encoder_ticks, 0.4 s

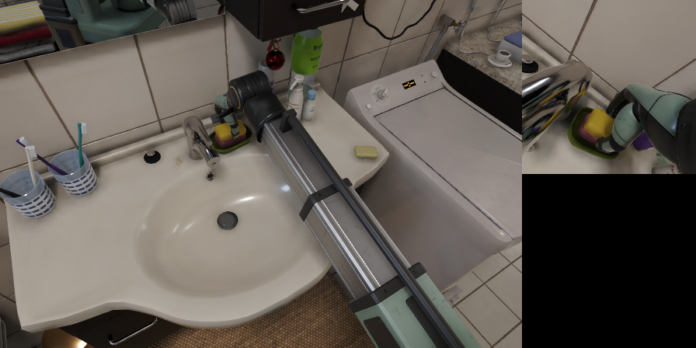R joints -45 100 143 143 -4 -59 -1, 616 564 941, 10 -1 -99, 70 71 7, 51, tips 16 12 124, 21 79 126, 3 78 126, -12 77 121. Torso joints 510. Camera 9 323 1543, 61 15 -78, 27 -96 3
1538,3183,143,143,2003,1377,2039,51,16,12,124,21,79,126,3,78,126,-12,77,121,510

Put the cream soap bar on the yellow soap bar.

1537,3183,143,143,2003,1378,2040,64,16,7,124,21,86,126,3,86,126,-12,86,121,510
